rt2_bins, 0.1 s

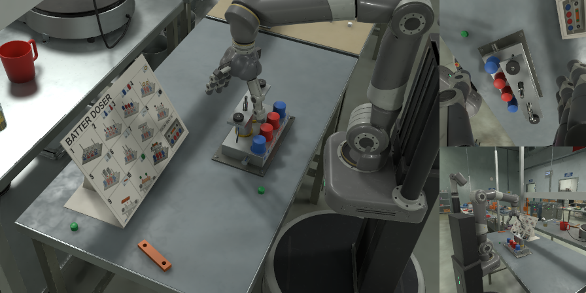R 441 21 1033, 0 0 -100, 76 -65 0, 148, tips 0 -85 179, 30 95 176, 0 86 179, -30 93 177. Base. Camera 371 1246 2017, 7 -72 -69, -99 -13 3

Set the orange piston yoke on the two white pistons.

0 128 128 128 128 128 128 0 128 127 128 128 128 128 128 128 128 128 128 128 128 128 128
